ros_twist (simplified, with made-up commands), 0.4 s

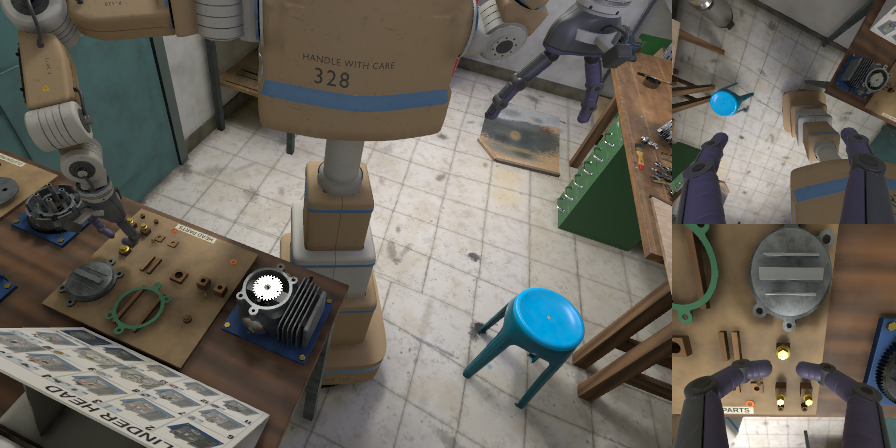R 231 -523 44, 0 0 -100, -48 -88 0, 24, tips 0 -20 130, 0 20 130. L 345 220 485, 0 0 -100, 0 -100 0, 126, tips 0 75 146, 0 -74 147. Base. Camera 841 -165 790, -66 14 -74, 9 99 10

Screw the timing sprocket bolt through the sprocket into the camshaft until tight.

right_twist: {linear: {x: 0.001, y: 0.000, z: -0.049}, angular: {x: 0.00, y: 0.01, z: 0.08}}
right_gripper: {position: 0.024}
right_thumb: {thumb_x: 0.000, thumb_y: 0.000, thumb_z: 0.000}
right_index: {index_x: 0.000, index_y: 0.000, index_z: 0.000}
left_twist: {linear: {x: 0.000, y: 0.000, z: 0.000}, angular: {x: 0.00, y: 0.00, z: 0.00}}
left_gripper: {position: 0.126}
left_thumb: {thumb_x: 0.000, thumb_y: 0.000, thumb_z: 0.000}
left_index: {index_x: 0.000, index_y: 0.000, index_z: 0.000}
cmd_vel: {linear: {x: 0.000, y: 0.000}, angular: {z: 0.000}}
